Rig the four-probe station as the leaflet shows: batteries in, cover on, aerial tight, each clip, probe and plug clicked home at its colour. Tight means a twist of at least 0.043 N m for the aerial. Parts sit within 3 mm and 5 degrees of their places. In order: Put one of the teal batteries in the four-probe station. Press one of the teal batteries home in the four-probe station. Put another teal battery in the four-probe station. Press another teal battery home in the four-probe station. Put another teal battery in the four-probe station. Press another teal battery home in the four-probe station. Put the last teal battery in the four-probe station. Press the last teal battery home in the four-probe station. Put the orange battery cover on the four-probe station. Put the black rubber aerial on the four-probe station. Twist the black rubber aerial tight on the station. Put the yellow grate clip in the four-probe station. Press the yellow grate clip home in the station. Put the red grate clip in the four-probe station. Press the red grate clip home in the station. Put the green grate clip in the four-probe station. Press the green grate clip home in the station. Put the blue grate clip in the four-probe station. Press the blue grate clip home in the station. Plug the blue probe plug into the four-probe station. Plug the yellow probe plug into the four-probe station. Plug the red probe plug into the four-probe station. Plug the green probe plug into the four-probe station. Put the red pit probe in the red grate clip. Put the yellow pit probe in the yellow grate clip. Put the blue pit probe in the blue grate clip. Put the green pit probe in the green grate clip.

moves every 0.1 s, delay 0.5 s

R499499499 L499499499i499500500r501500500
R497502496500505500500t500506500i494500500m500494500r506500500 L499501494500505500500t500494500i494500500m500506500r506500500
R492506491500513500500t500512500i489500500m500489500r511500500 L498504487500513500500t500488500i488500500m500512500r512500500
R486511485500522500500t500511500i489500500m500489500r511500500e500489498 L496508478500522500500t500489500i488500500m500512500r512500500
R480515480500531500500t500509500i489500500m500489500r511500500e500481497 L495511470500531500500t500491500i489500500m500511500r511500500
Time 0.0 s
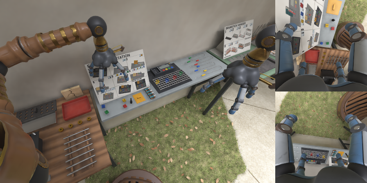C550 R613621351500600500401500517195t500390679i609500679m500609679r391500679e671563265 L460627388500600500599500483196t500610679i610500679m500390679r390500679e369569336

R478517476500537500500t500506500i489500500m500489500r511500500e501493496 L493513466500537500500t500494500i489500500m500511500r511500500
R477519476500538500500t500505500i489500500m500489500r511500500e502504497 L493514464500538500500t500495500i489500500m500511500r511500500
R477519477500538500500t500505500i489500500m500489500r511500500e499508502 L494514465500537500500t500494500i489500500m500511500r511500500e486509484
R477519477500537501500t500507500i489500500m500489500r511500500e500509502 L495514466499537500500t500493500i489500500m500511500r511500500e488507486
R478519477500537501500t500508500i489500500m500489500r511500500 L495514466499537500500t500492500i489500500m500511500r511500500e489507486
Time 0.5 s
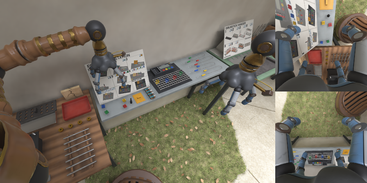C550 R607626345500600500412500547174t500403679i596500679m500596679r403500679e671560263 L458631379500600500588500452173t500597679i596500679m500404679r404500679e365571332

R478519477500537500500t500508500i489500500m500489500r511500500 L495514466499537500500t500492500i489500500m500511500r511500500e489507486
R478518477500537500500t500508500i489500500m500489500r511500500 L495513465499536500500t500491500i488500500m500512500r512500500
R481516480500531501500t500509500i489500500m500489500r511500500 L495511470499531500500t500491500i488500500m500512500r512500500
R486512485500523501500t500509500i488500500m500488500r512500500 L496508478499523500500t500491500i488500500m500512500r512500500
R492506491500514501500t500509500i488500500m500488500r512500500 L498504487500513500500t500491500i488500500m500512500r512500500
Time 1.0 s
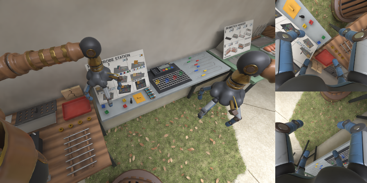C550 R595637333500600500466500594146t500414679i579500679m500579679r421500679e672563263 L455639361500600501534501406146t500586679i579500679m500421679r421500679e358576324

R497502496t500509500i488500500m500488500r512500500 L499502495500505500500t500490500i488500500m500512500r512500500
Rt500511500i487500500m500487500r513500500 L500500499t500488500i488500500m500513500r512500500
Rt500512500i487500500m500487500r513500500 Lt500488500i487500500m500513500r513500500
Rt500512500i487500500m500487500r513500500 Lt500488500i487500500m500513500r513500500
R500499499t500513500i487500500m500487500r513500500 Lt500487500i487500500m500513500r513500500
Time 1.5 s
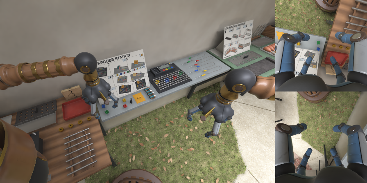C550 R586644324500600501517499599116t500427679i563500679m500563679r437500679e672569265 L453645347500600501483501401115t500572679i561500679m500438679r439500679e353579317

Rt500513499i487500499m500487499r513500499 Lt500487500i488500500m500512500r512500500
R500498498t500513499i494500499m500494499r506500499 L499499498t500487500i494500500m500506500r506500500
Rt500513500i495500500m500495500r505500500 Lt500487499i496500499m500504499r504500499
Rt500512500 Lt500495498i491500497m500509497r509500497
Rt500503498i491500497m500491497r509500497 L500499499t500499500i499500500m500501500r501500500
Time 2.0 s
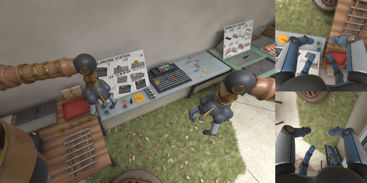C550 R586645324500600500517500599079t500445679i544500679m500544679r456500679e672569264 L453645347500600500483500402077t500554679i543500679m500457679r457500679e353579317

Rt500499500i499500500m500499500r501500500 Lt500496500
Rt500503499i496500498m500496498r504500498 Lt500503501i509500501m500508501r491500501
Rt500513496i487500494m500487494r513500494 Li509500500m500508500r491500500
Rt500520492i476500488m500476488r524500488 Lm500517492
Rt500497502i506500503m500506503r494500503 Lm500517491
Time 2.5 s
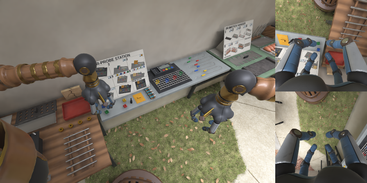C550 R586644324500600500517500599051t500464678i534500679m500534679r466500679e672569264 L453645347500600500483500402052t500539678i532500678m500468678r468500678e353579317

Rt500491504 Lm500517491
Rt500489506 Lm500516490
Rt500497502i507500502m500507502r493500502 Lm500515489
Lm500514488
Lm500514488
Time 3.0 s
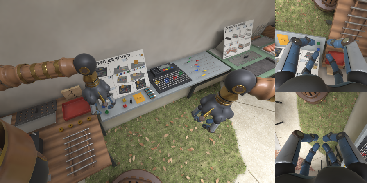C550 R586644324500600500517500599021t500476673i517500671m500517671r483500671e672569264 L453644347500600500483500402041t500542679i542500679m500482673r458500679e353579317

Lm500513487
Lm500512486
Lm500511486
Lm500510485
Lm500509485
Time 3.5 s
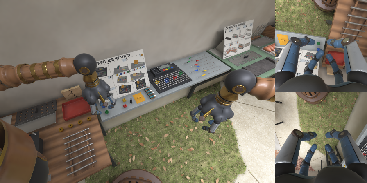C550 R586644324500600500517500599050t500465679i534500679m500534679r466500679e672569264 L453644347500600500483500402018t500542679i542500679m500505658r458500679e353579317

Lm500508485 B501498502
Lm500506487 B504492505
Lm500503490 B508485509
Lm500501492 B511479513
Lm500500493 B514474517
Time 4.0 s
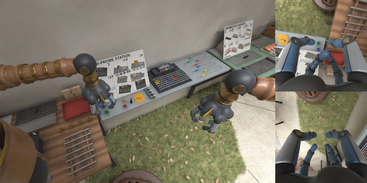C550 R586644324500600500517500599050t500465679i534500679m500534679r466500679e672569264 L453644347500600500483500402001t500542679i542500679m500522636r458500679e353579317

Lm500499494 B517468521
Lm500499494 B520462525
B523457529
B526453531
B528449534
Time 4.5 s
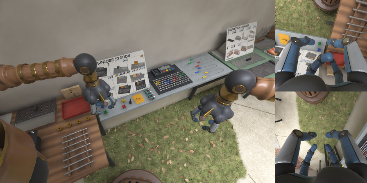C550 R587644324500600500517500599050t500465679i534500679m500534679r466500679e672569264 L454645347500600500483500402000t500542679i542500679m500527619r457500679e354579317

B530446536
R501500499 B531443538
B533441539
B534439541
B534438542
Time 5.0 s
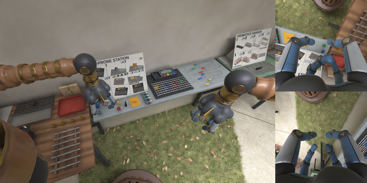C550 R586644324500600500517500599050t500465679i534500679m500534679r466500679e672569265 L453645347500600500483500402000t500542679i542500679m500526614r457500679e354579317

B534437542
B535438541
B534439540
B533441540
B532443538
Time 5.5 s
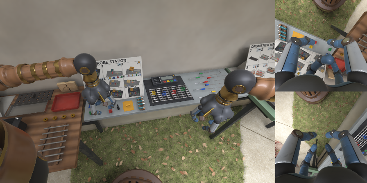C550 R586644324500600500517500599050t500465679i534500679m500534679r466500679e672569264 L453645347500600500483500402000t500542679i542500679m500526614r457500679e353579317

B530446536
B527449534
B525453532
B523457528
B520463524
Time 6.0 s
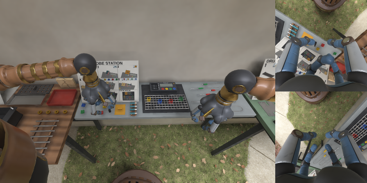C550 R586644324500600500517500599050t500465679i534500679m500534679r466500679e671569264 L453644347500600500483500402000t500542679i543500679m500526614r457500679e353579317

B517468521
B514474518
R498499499500500499500 B511479514
B508486509
B504492505
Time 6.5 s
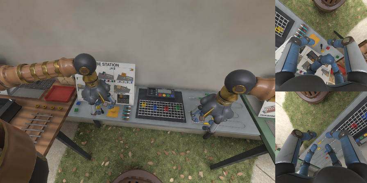C550 R586644324500600500517500599050t500465679i534500679m500534679r466500679e671569264 L453644347500600500483500402000t500542679i543500679m500526614r458500679e352579317

hold
R498498498
hold
hold
hold
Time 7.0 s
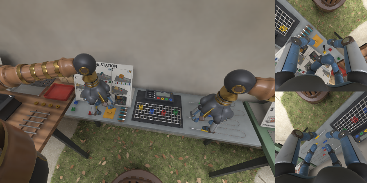C550 R586645324500600500517500599050t500465679i534500679m500534679r466500679e671569264 L453644347500600500483500402000t500542679i543500679m500526614r458500679e352579316

hold
hold
hold
hold
Lt500490503
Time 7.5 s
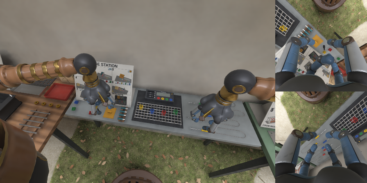C550 R586644324500600500517500599050t500465679i534500679m500534679r466500679e672569265 L453644347500600500483500402000t500542679i543500679m500526614r458500679e353579317

Lt500487501
Lt500485499
Lt500480495
Lt500480494
Lt500480493
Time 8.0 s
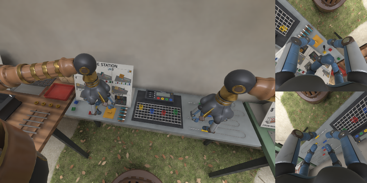C550 R586644324500600500517500599050t500465679i534500679m500534679r466500679e672569264 L453644347500600500483500402000t500540680i543500679m500526614r458500679e353579317

Lt500480491
Lt500480489
Lt500483490
hold
hold
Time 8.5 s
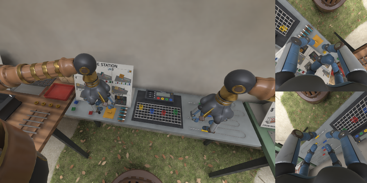C550 R586644324500600500517500599050t500465679i534500679m500534679r466500679e672569264 L453644347500600500483500402000t500510674i543500679m500526614r458500679e353579317

hold
R509503507 L506508501
R521506516 L513519503
R533510526 L521530506500499500500
R542514533 L526537507
R547516537500499500500e501505496 L529541508500499500500e526525523
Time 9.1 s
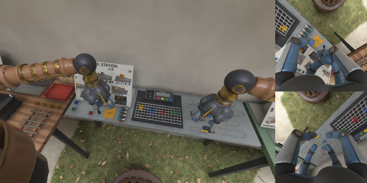C550 R586644324500600500517500599050t500465679i534500679m500534679r466500679e672569264 L453644347500600500483500402000t500490664i543500679m500525613r458500679e353579317

R549516539e500504500 L528540507e526524521
R548514538e499505505 L522532505501499500500e521521515
R544513535e498507508 L515522503e515516509
R535510528e497505509 L507511501e507508504
R524507520e498505507
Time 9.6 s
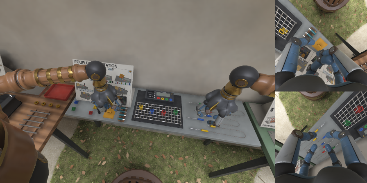C550 R602650337500600499517501599050t500465679i534500679m500534679r466500679e673572260 L463659350500600499484499401000t500490664i542500679m500525613r457500679e363590327

R512503510e499502504
hold
hold
hold
hold
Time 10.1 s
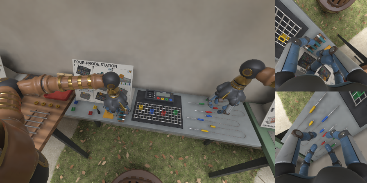C550 R625657355499600499516501599050t500465679i534500679m500534679r466500679e671575263 L472672353500600500485500401000t500490664i543500679m500525613r457500679e370596331

R499499499500499500500
Rt500496501i506500502m500504501r494500502
Rt500479506i525500506m500522506r475500506
Rt500452506i575500500m500548506r425500500
Rt500440500i597500482m500564500r403500482
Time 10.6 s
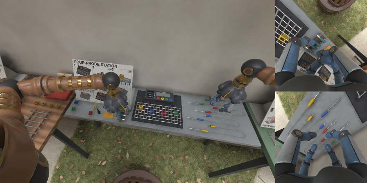C550 R627658357500600500516500599050t500465679i534500679m500534679r466500679e671574263 L472672353500600500485500401000t500490664i543500679m500525613r457500679e370596331

Rt500451494i581500474m500554494r419500474
Rt500470493
Rt500485496
Ri507500494r493500494
hold
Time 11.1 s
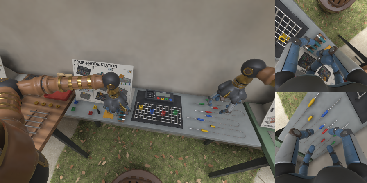C550 R627658357500600500515500599115t500431686i581500686m500566686r419500686e671574263 L472672353500600500485500401000t500490664i543500679m500525613r457500679e370596331

Rt500501500m500501500
Rt500512500m500494500 L502505497
Rt500514500m500488500 L506514491
Rt500512500m500488500 L507520489
Rt500507500m500489500 L506521490
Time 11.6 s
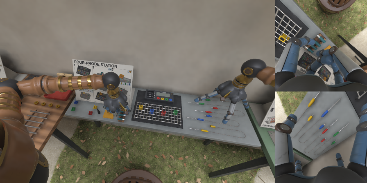C550 R627658357500600500515500599195t500388679i644500659m500609679r356500659e671574263 L472672353500600500485500401000t500490664i543500679m500525613r457500679e370596331

Rt500505500m500489500 L504519493
Rt500504500m500489500 L501515497
Rt500506500m500489500 L500509499
Rt500507500m500489500 L499503499
Rt500508500m500489500
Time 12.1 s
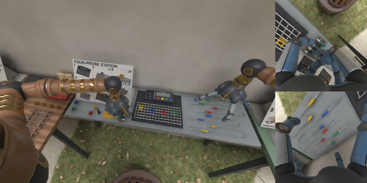C550 R627658357500600500515500599174t500403679i646500658m500597679r354500658e671574263 L474679350500600500485500401000t500490664i543500679m500525613r457500679e372602331

Rt500508500m500489500
Rt500508500m500488500
Rt500508500m500488500 L499500499
Rt500508500m500488500
R498499500t500508500m500488500
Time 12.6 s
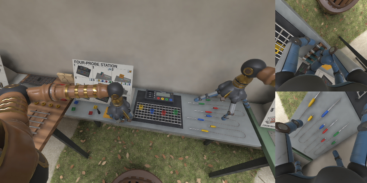C550 R627658357500600500515500599148t500413679i646500658m500580679r354500658e671574263 L475685349500600500485500401000t500490664i543500679m500525613r457500679e373605330

Rt500508500m500488500 L499500499
Rt500511500m500488500
Rt500512500m500487499
Rt500512500m500487494
Rt500512500m500488490 Li497500500r503500500
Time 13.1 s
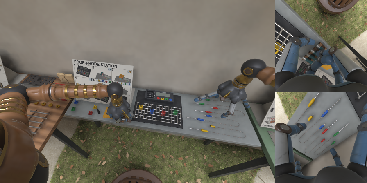C550 R627658357500600500515500599118t500425679i646500658m500563679r354500658e671575263 L475685349500600500485500401000t500490664i543500679m500525613r457500679e373605330

Rt500513500m500489487 Li492500501r508500501
Rt500513496m500489489 Li492500501r508500501
Rt500513491m500489494 Li491500500r509500500
Rt500511488m500489497 Li493500499r507500499
Rt500512488m500489499
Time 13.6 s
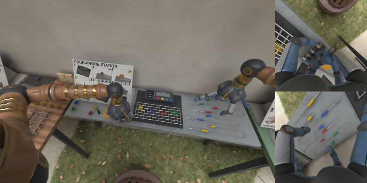C550 R627658357500600500515500599082t500442679i646500658m500543676r354500658e671575264 L475685349500600500485500401000t500490664i542500679m500525613r458500679e373605330

Rt500511492m500494499 Li493500499r507500499
Rt500508496m500495500 Li490500498r510500498
Rt500505499m500495500 Li487500497r513500497
Rt500504500 Lt500496495i485500495r515500495
Rt500504500 Li484500493r516500493
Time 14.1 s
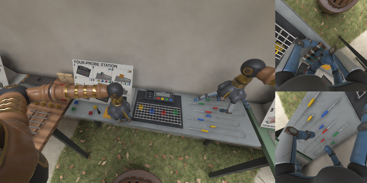C550 R627658357500600500515500599044t500463669i646500658m500527663r354500658e671575264 L475685349500600500485500401000t500489663i533500680m500525613r467500680e373605330

Rt500506500 Lt500496495
Rt500505500
Rt500505500
Rt500501499m500498499 L499495500
Rt500503497i495500504m500494496r505500504 L500486500e500491505
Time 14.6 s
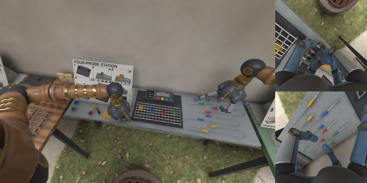C550 R627658357500600500515500599025t500474663i646500658m500518663r354500658e671575264 L475685349500600500485500401000t500489662i532500681m500524613r468500681e373605330

Rt500502500i501500500m500501500r499500500 L503479503e503487509
Ri501500499m500502501r499500499 L509476509501501499500
L517472517502501499500
L524467525503500500500
L530466530503500500500e531482530
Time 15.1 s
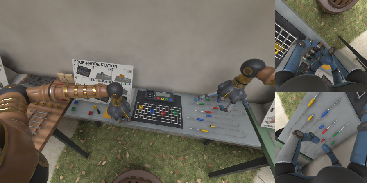C550 R627658357500600500515500599017t500480662i646500658m500517662r354500658e671575264 L475683349500600500485500401000t500487659i532500681m500524613r468500681e373603331

L535467533504500499500e534481530
L539476535504500499500e538487528
L543489536504501499500e543494526
L545500537504501499500e547497524
L544505539505500499500e546500520
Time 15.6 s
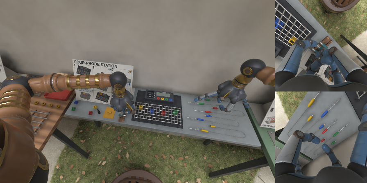C550 R627658357500600500515500599015t500482663i646500658m500517662r354500658e671575264 L484668358501600503484503401000t500488660i532500681m500524613r468500681e382595342

L540511541505500499500e542504515
L536518543505500498500e539506511
L530521540505500498500e535507508
L524519535505501499500e531507506
L517517526e522507503
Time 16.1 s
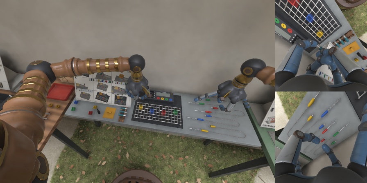C550 R627658357500600500515500599015t500482663i646500658m500518663r354500658e671574263 L507660379501600509483509402000t500488660i532500681m500524613r468500681e406590356

L510515516503500499500
L503514507
L499514501
L498511500
hold
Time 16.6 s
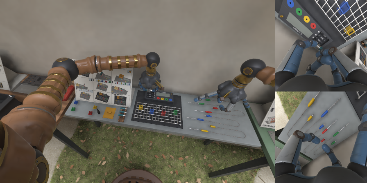C550 R627658357500600500515500599015t500482663i646500658m500518663r354500658e671574263 L525670400502599515483515403000t500487659i532500681m500524613r468500681e424593360

hold
hold
hold
hold
L498499499
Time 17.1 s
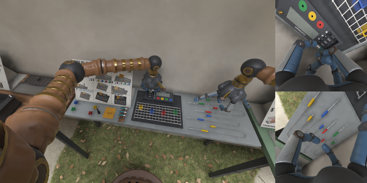C550 R627658357500600500515500599015t500482663i646500658m500518663r354500658e671574263 L527677403503599517483517403000t500488660i532500681m500524613r468500681e426596360

hold
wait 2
L499501499
L499502498
L499501498500500499500
L499500499
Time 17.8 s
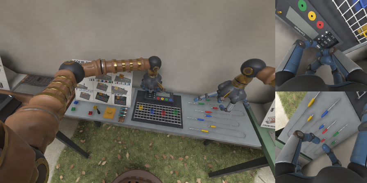C550 R627658357500600500515500599015t500482663i646500658m500518663r354500658e671574263 L527677403503598517483517403000t500488660i532500681m500524613r468500681e425596360

hold
hold
Lt500499501i509500500r491500500
Lt500499500
Lt500497496i508500499r491500499
Li505500500r493500500
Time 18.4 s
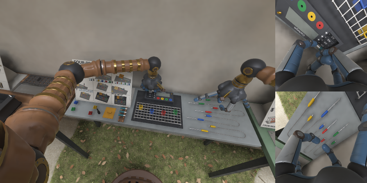C550 R627658357500600500515500599015t500482663i646500658m500518663r354500658e671574263 L527677403504598517484517403000t500487659i532500681m500525613r468500680e425597359

Lt500496495i499500500r497500501
Lr501500500
Li499500499
hold
Lr501500499
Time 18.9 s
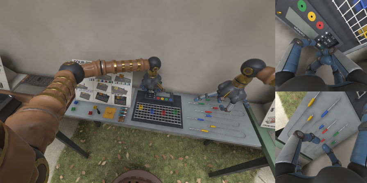C550 R627658357500600500515500599015t500482663i646500658m500518663r354500658e671574263 L527677403503598517484517403000t500488659i540500680m500524613r460500680e425597359

hold
Lt500499500
hold
L498498499t500499500
L496494499t500499501
L493489500t500500501
L484492502t500500501e490494500
L476498504e484495498
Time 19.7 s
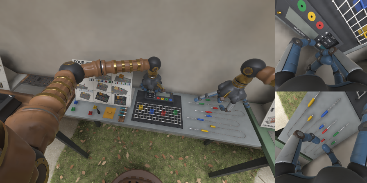C550 R627658357500600500515500599015t500482663i646500658m500518663r354500658e671574263 L527677403504598517484517403000t500486658i540500679m500524613r460500679e425597359

L478503504t500497496e485501496
L485506502t500496495
L493509499t500496495
L497509499
L498508499
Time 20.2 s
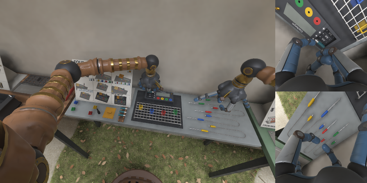C550 R627658357500600500515500599015t500482663i646500658m500518663r354500658e671574263 L521675404503598517484518403000t500489661i540500679m500524613r460500679e419595359

L498509500i502501501
L498507500i504502502
Lt500499499i506503503
Lt500499500
Li505504504
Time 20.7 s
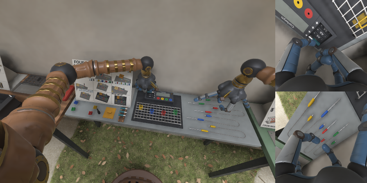C550 R627658357500600500515500599015t500482663i646500658m500518663r354500658e671574263 L517679405504598517483518403000t500486657i538499678m500524613r460500679e416598357

L498504499t500499501i504504503
L498497499t500499501
L498489497t500500501i505504503
L500482490499500502500t500499500
L500479480t500497496i499498499e499488503
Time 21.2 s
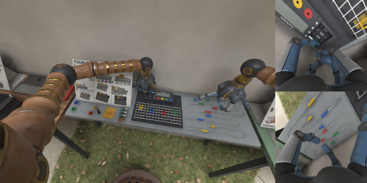C550 R627658357500600500515500599015t500482663i646500658m500518663r354500658e671575264 L517679405505598517484518403000t500486657i539500677m500525613r460500679e416598357

L500477467498500501500t500496495i497497498e497490502
L499475458497500501500e495492501
L492475455495500501500t500497497e490493499
L480476459495499501500e481495495
L461485477495499501500i500499500e467496489
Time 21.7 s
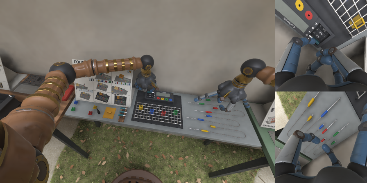C550 R627658357500600500515500599015t500482663i646500658m500518663r354500658e671574263 L517673400503599516484517403000t500489661i543503681m500524613r460500679e415595357

L445496495495499501500e457498483
L439503502494499501500t500499499e452501478
L440507499494500501500t500499500e456503476
L448516490495500501500e462508475
L458523481496499501500t500499501e469511476
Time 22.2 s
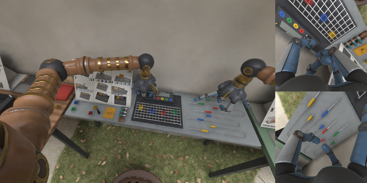C550 R627658357500600500515500599015t500482663i646500658m500518663r354500658e671574263 L509661381502599511484511402000t500486657i540500679m500524613r460500679e404591355

L470522481497499501500t500500501
L480516486t500500501
L490508492499500501500
Lt500497496
Lt500496495
